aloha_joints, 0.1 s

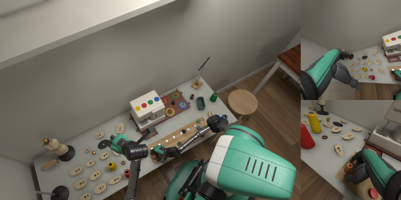R joints 39 25 -80 101 -1 -63 104, 417 63 29, 7 40 -91, 99 -16 0, 28, tips 15 17 124, 15 77 125, 6 43 74, -10 41 66, -21 39 60. L joints 110 43 -50 94 75 -115 43, 463 206 617, 0 0 -100, -100 0 0, 96, tips 15 12 123, 21 -106 124, 4 -106 125, -13 -107 122, -28 -104 102. Torso joints 298. Base. Camera 195 312 1507, 32 -36 -88, -79 -62 -4
[1.924, 0.744, -0.878, 1.639, 1.309, -2.013, 0.742, 1.00, 0.015, 0.012, 0.123, 0.021, -0.106, 0.124, 0.004, -0.106, 0.125, -0.013, -0.107, 0.122, -0.028, -0.104, 0.102, 0.681, 0.439, -1.403, 1.771, -0.016, -1.097, 1.811, 0.29, 0.015, 0.017, 0.124, 0.015, 0.077, 0.125, 0.006, 0.043, 0.074, -0.010, 0.041, 0.066, -0.021, 0.039, 0.060, 0.298, 0.000, 0.000, 0.000]

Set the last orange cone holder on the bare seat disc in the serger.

[1.923, 0.745, -0.878, 1.639, 1.310, -2.013, 0.742, 1.00, 0.015, 0.012, 0.123, 0.021, -0.106, 0.124, 0.004, -0.106, 0.125, -0.013, -0.107, 0.122, -0.028, -0.104, 0.102, 0.681, 0.440, -1.403, 1.773, -0.016, -1.098, 1.812, 0.27, 0.015, 0.019, 0.124, 0.015, 0.074, 0.125, 0.006, 0.043, 0.074, -0.010, 0.041, 0.065, -0.021, 0.039, 0.060, 0.298, 0.000, 0.000, 0.000]
